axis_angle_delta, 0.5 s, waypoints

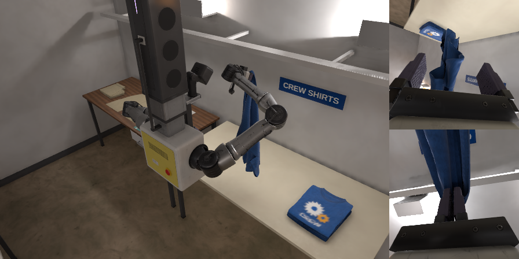R 528 -67 876, 90 -1 -43, 1 100 0, 5. L 354 221 420, 42 -61 -67, 82 57 0, 94. Base. Camera -673 -966 1529, 54 63 -55, 73 -68 -7

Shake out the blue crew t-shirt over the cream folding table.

right position: 0.0 0.0 0.0; rotation: -0.06 -0.77 -0.64 0.1; gripper: 0.0
left position: 0.0 0.0 0.0
base: 0.0 0.0 0.0
